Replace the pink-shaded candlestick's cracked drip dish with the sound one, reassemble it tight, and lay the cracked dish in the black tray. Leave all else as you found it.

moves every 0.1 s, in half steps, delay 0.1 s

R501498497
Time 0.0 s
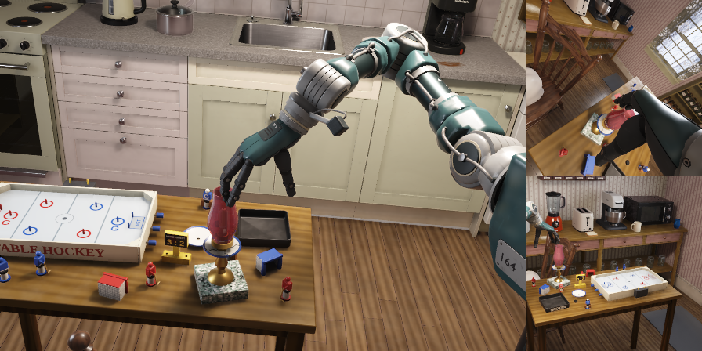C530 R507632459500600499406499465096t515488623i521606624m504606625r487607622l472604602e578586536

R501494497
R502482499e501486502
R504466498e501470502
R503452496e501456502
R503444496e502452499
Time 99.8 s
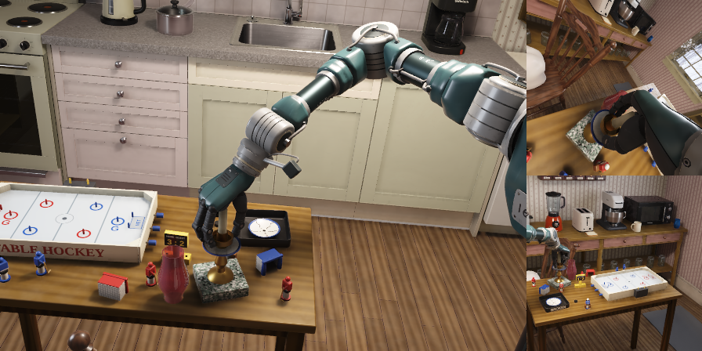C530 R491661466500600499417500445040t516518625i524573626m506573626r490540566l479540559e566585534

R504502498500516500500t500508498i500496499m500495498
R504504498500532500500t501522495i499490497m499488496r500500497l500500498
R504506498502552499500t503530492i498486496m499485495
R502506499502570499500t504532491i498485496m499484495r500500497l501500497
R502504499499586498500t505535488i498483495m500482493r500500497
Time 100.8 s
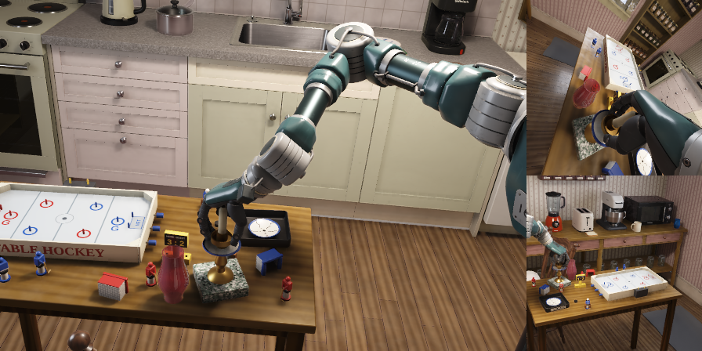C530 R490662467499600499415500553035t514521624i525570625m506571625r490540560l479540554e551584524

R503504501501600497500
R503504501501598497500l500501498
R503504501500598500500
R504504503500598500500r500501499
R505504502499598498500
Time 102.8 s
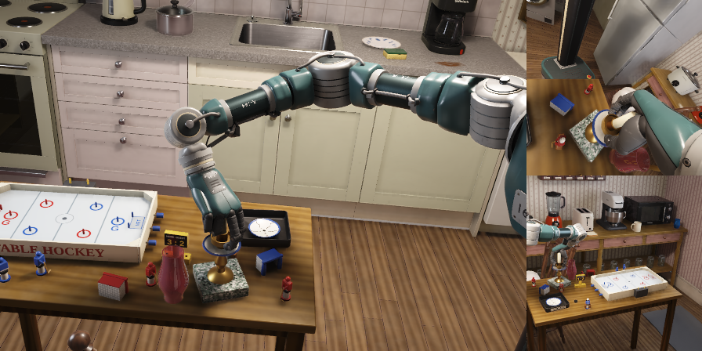C530 R491661467502600502558500419035t512521624i525570625m506571625r490543556l478542551e542596515

R502502499498600501500
R502502499498598501500
R500502500498598501500
R502502499498592501500
R502502499498580501500
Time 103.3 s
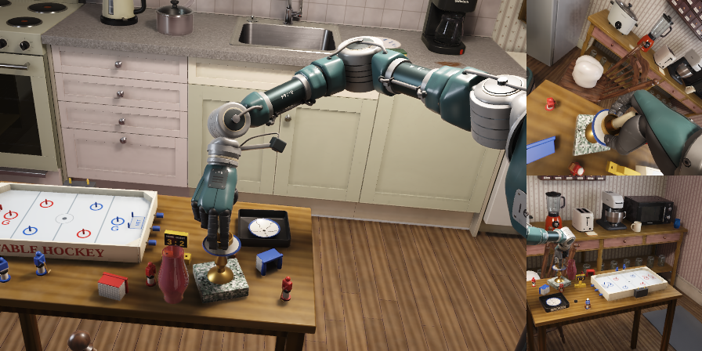C530 R491662466503600499467500406035t513521624i525570625m506572625r490543556l478542551e561591531

R502502499498562501500
R502502499500542500500
R502502499500524500500
hold
hold
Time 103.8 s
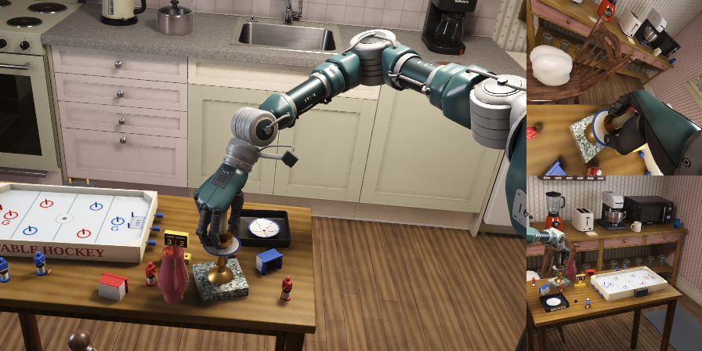C530 R491662466503600498437500422035t513521624i525570625m506571625r490543556l478542551e565589534

R502500499t506536488i497483495m499482493
R502496499500498500500t502518496i498492498m500491497
R502492499500494500500t500499500i500501500m501500500
R502492499501484502500m500501500
R502494499500470504500t500499500i500501500m500501500
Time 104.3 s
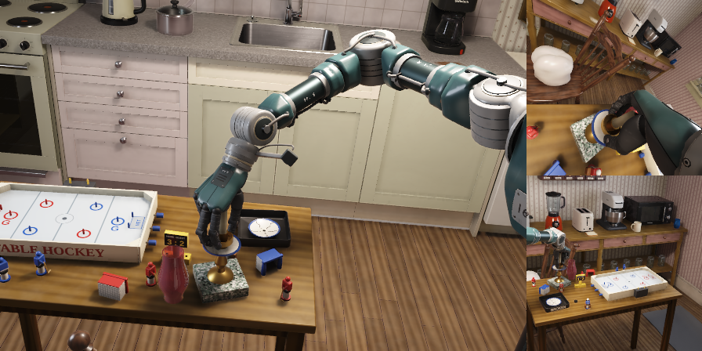C530 R491661466503600498440500420038t513519624i525572625m506573625r490543556l478542551e566589534

R504496498502448504500t499499500i500501500m500502500
R502498499502428504500t499498500i500503500m500503500
R502500499501406502500t501492500i500509500m500509500r500498503l500499501
R502500499501390502500t502491500i499511500m500510500r500498506l501497503
R501500497502384504500t502494500i499508500m500506500r500499505l501498506
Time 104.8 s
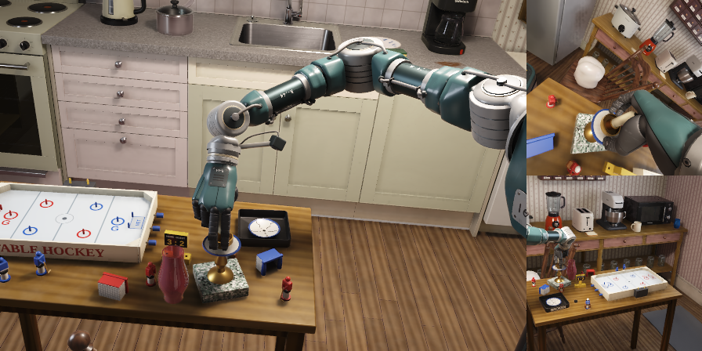C530 R491661467501600499498499400050t513514624i525578625m506580625r490541557l478542551e559592529

R501498497504382503500i499503500r500500503l501499504e425518430
R504498498503382501500r500500502l500500502
R502496499503382501500r500500502l500500502
R503500501504382500500r500500502
R501498502504382500500r500500502
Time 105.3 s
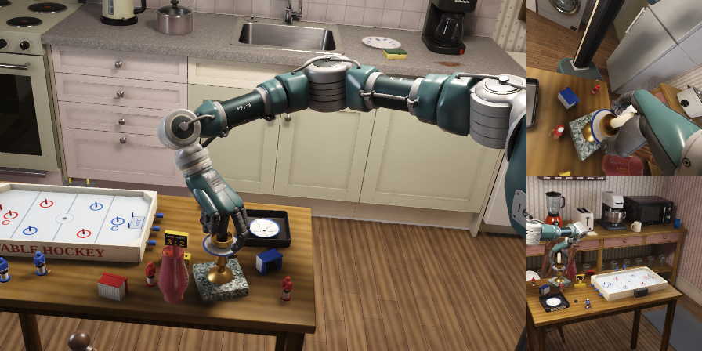C530 R491661466499600499586500449059t515510624i524584625m506583625r490541563l478540557e540597512

R500498500504382500500r500500502l500500502e460482442
R500498500503382501500r500500502e466452454
R500498500503380501500e472432462
R501496502503382501500l501500501
R503496501503382501500r500499501e496466497
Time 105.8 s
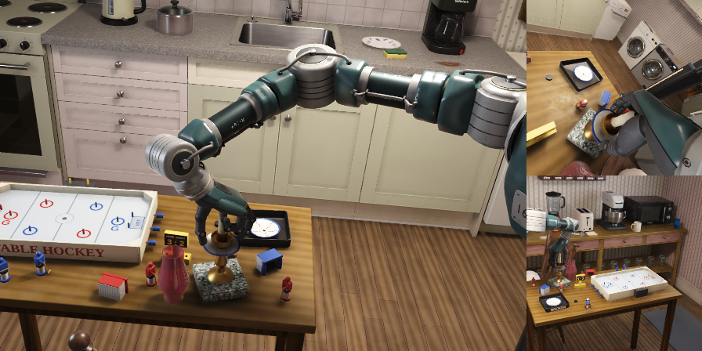C530 R491661466500600499586501552059t515510624i524584625m506583625r490541565l478540559e530589499

R503500501503382501500
R502498499503382501500
R501498497502384499500
R503498496502384499500
R504498498500384500500
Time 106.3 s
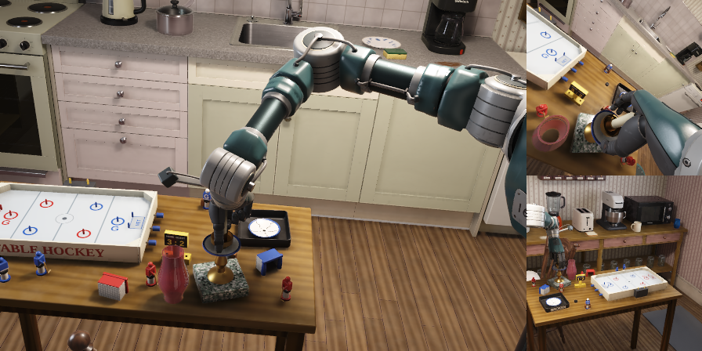C530 R490661467500600500496500600059t515510624i524583625m506583625r490540566l479540560e533583503

R504498498500384500500
R502498499501384502500
R502498499501382502500
R502498499501384502500
R502500499500392500500
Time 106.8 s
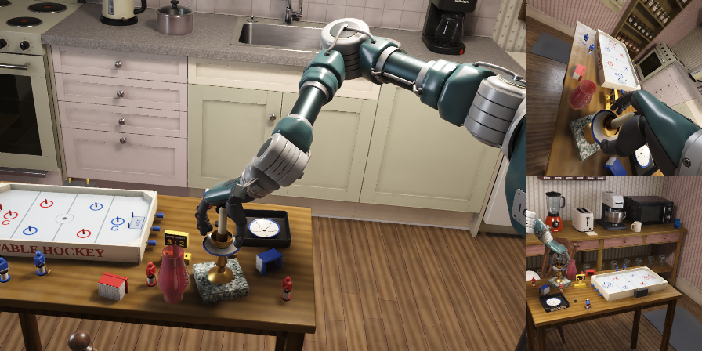C530 R491661467500600500406500535059t515510624i524583625m506583625r490540566l479540560e553583525

R502498499500398500500
R501498502499408503500
R499498503499418503500
R499498503498432501500
R498498501498450501500
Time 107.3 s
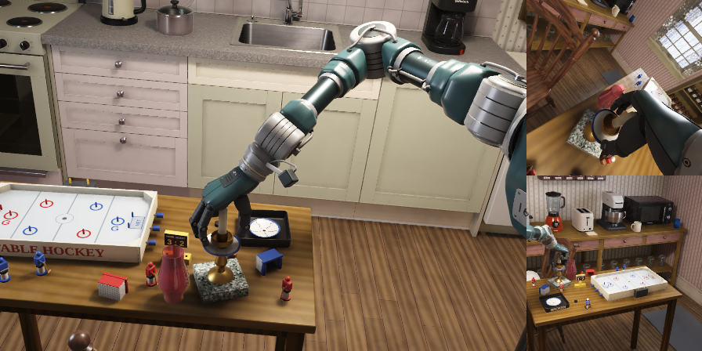C530 R491661467500600501408500462059t515510624i524583625m506583625r490540566l479540560e565585534

R498498501498470501500
R500498500500486500500
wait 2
Rt500503500i500498500m500498500
R502502499t500505500i500495500m500495500
R502504499t500505500m500495500
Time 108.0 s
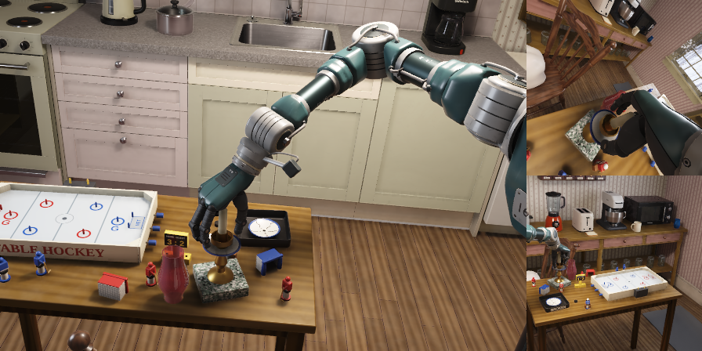C530 R490661467500600500417500445058t515510624i524583625m506583625r490540566l479540560e566585534

Rt500505500i500495500m500495500
Rt500504500i500495500m500495500
Rt500504500i500495500m500495500
Rt500504500i500495500m500495500
Rt500504500i500495500m500495500
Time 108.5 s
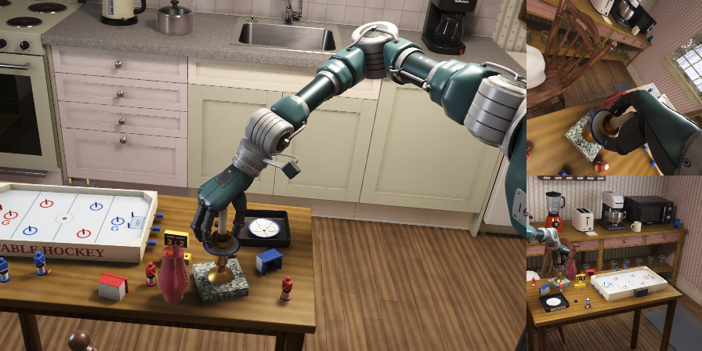C530 R490661467500600500417500445043t515517624i524575625m506575625r490540566l479540560e566585534

Rt500499500i500495500m500495500
R504500498500510500500t500504499i500497499m500497499
R504502498500522500500t502520496i499490498m500491497r500501498l500500498
R506504499500542500500t503535490i498484496m500485494r500500497
R504504500500560500500t505539486i497481494m499482492l501500497
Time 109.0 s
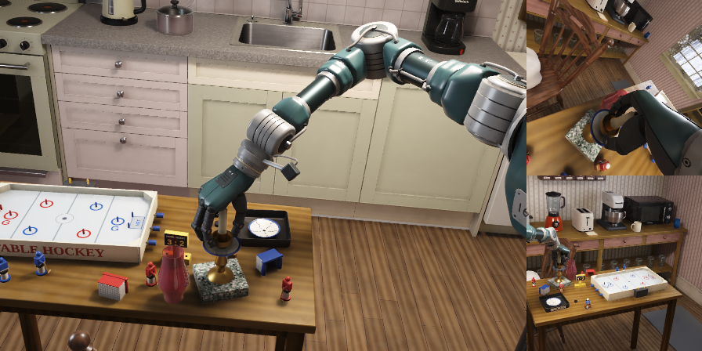C530 R490662467500600500413500451038t514518624i524571625m506571625r490540566l479540559e566585534

R504506498500576500500t505539486i497480494m499480492r500500497
R502506499500590500500t505539486r500500497l501501498
R503504501499596498500l500500498
R503504501499598498500r500500497l500500498
R503506501500598500500
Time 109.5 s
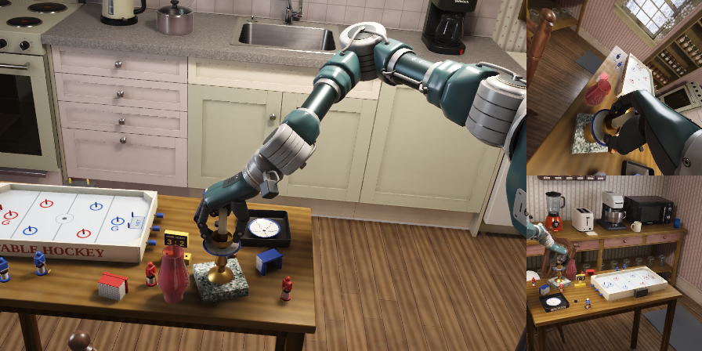C530 R490662467500600499402500519035t513520624i524571625m506570625r490540561l479540555e557585529

R503506501500598500500m500481493r500501497l500501498
R503506501499600498500
R503506501499600498500
R504504500501598497500r500501498l500501498
R504504500501598497500
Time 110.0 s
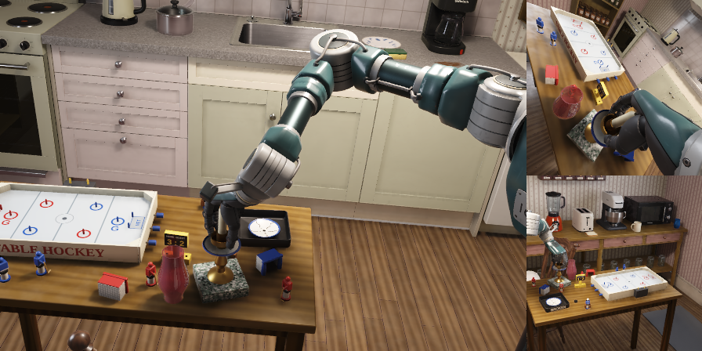C530 R491662467498600498453501588035t512520624i524570625m506570625r490541558l478541553e541587514

R504504500499598498500
R504504500500598500500r500501499
R504504500499598498500
R504504500499600498500
R504504500497600499500
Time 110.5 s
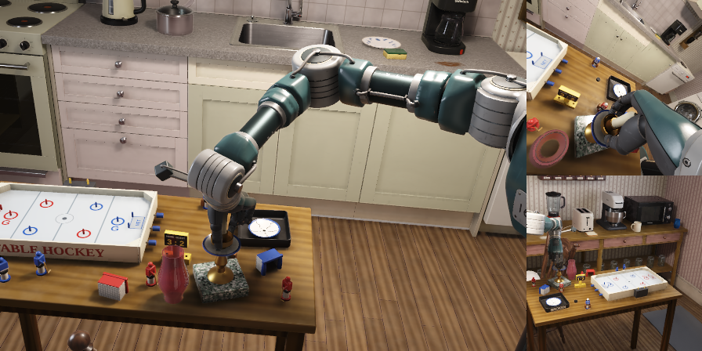C530 R491661467498600500537501593035t512520624i524570625m506571625r490542556l478542551e532591502

R505504497497598499500
R504504498497598499500
R504504498500598500500
R504504498500598500500
R504504498497598499500
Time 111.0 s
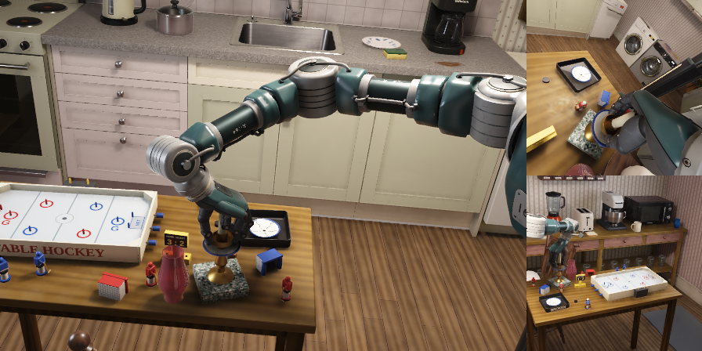C530 R491661467499600502596501530035t512520624i524570625m506571625r490542556l478542551e532596500

R504502498497598499500
R501502497498598501500
R501504497498600501500
R502502499498600501500
R500502500498598501500
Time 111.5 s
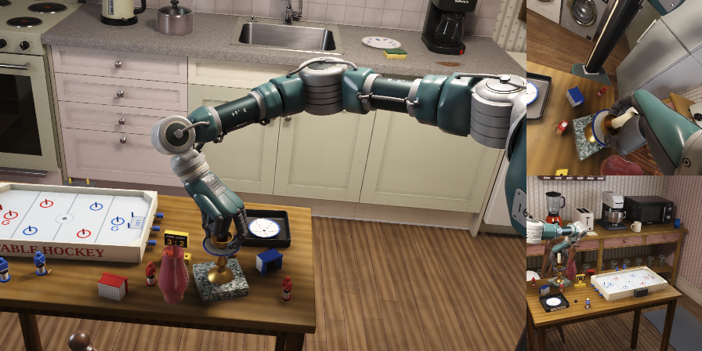C530 R491661466501600502584500445035t512520624i524570625m506570625r490542556l478542551e538597510

R500502500498598501500
R500502500498598501500
R500502500499598503500
R500502500499598503500
R500502500498596501500
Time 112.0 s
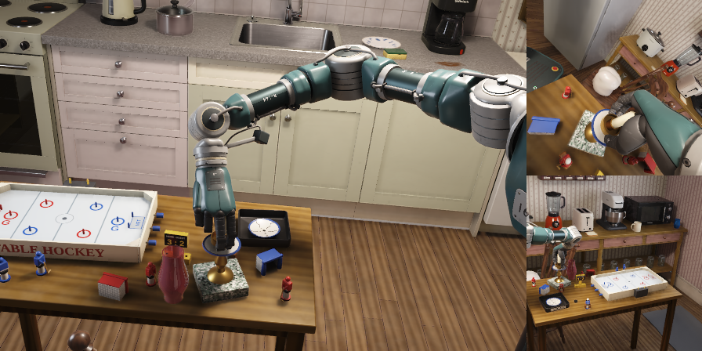C530 R491661466502600501511501401035t512520624i524570625m506571625r490542556l478542551e553594525

R501502502498588501500
R500502500498574501500
R502502499498554501500
R502502499498536501500
hold
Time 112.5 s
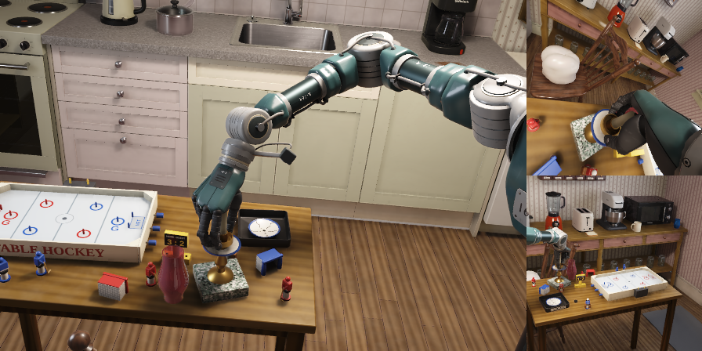C530 R491662466503600499443501418035t512520624i524570625m506570625r490542556l478542551e564590533

R502502499501506502500
hold
hold
R502498499500498500500t505531491i498485496m500485495r500501500
R502494499500494500500t501511498i499495499m500495499
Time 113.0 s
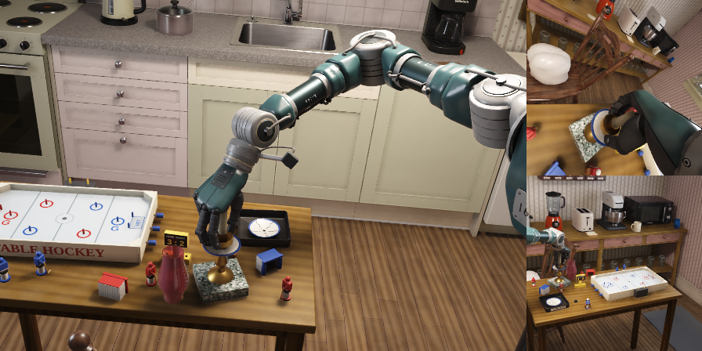C530 R491662466502600499437501423035t512520624i524570625m506570625r490542556l478542551e565589534

R502494499498484501500t500499500i500501500m500501500r500499500
R502496499499470503500t499499500i500501500r500499500
R502498499501448502500t499498500i500501500m500501500
R502498499501426502500t499498500i500501500m500502500
R502500499501406502500t500494500i500505500m500505500r500500501l500499501
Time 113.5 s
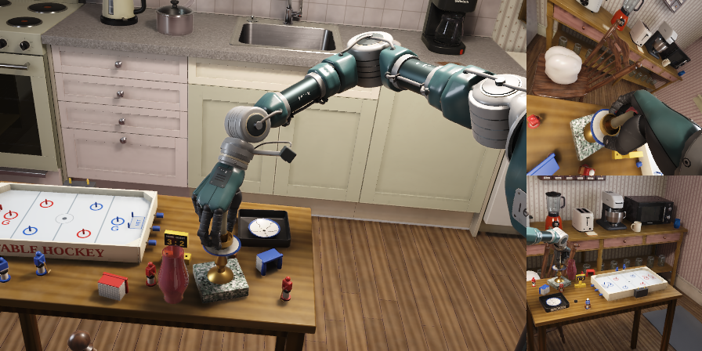C530 R490661467502600499456500410040t513518624i525573625m506573625r490542556l478542551e563590532

R504500498501390502500t501491500i499511500m500511500r500498503l500500503
R504498498501382502500t502493500i499512500r500499506l500499503
R502498499501382502500i499506500m500506500l501497504
R502498499501382502500t502500500r500500503l501498505
R502498499503382501500i500498500r500500502l500500503e428508419
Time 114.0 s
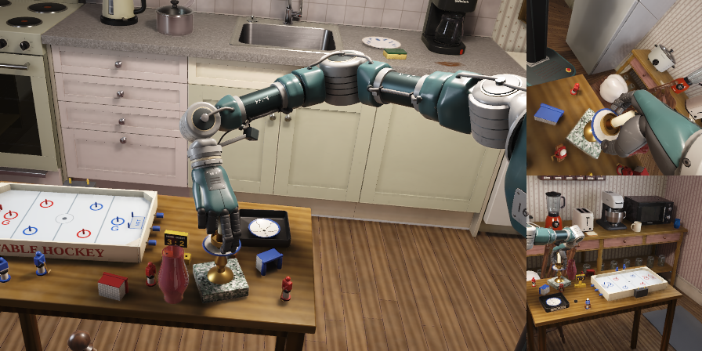C530 R491661467500600499549499413060t514509624i524585626m506584625r490540561l478540555e547598519

R502498499503382501500r500500502l500501503
R500496500503382501500l500500502
R502498499503382501500r500500502e458474443
R503498501504382503500r500500502e464448455
R501496502504382503500
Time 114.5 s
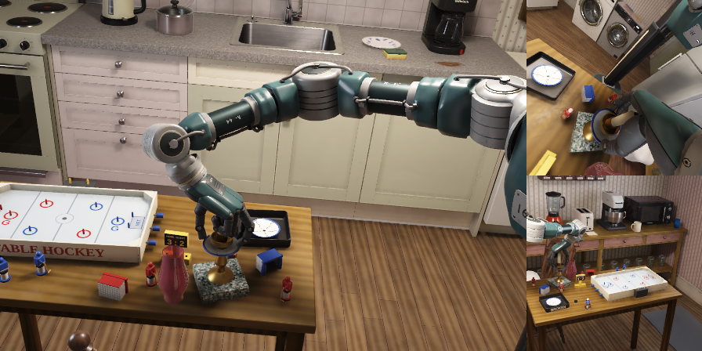C530 R491661466501600498600499500059t515510624i524583626m506584625r491540564l478539559e533597502

R501498502503382501500
R502500499502382499500
R502500499500382500500
R504498498501384502500
R504498498501384502500
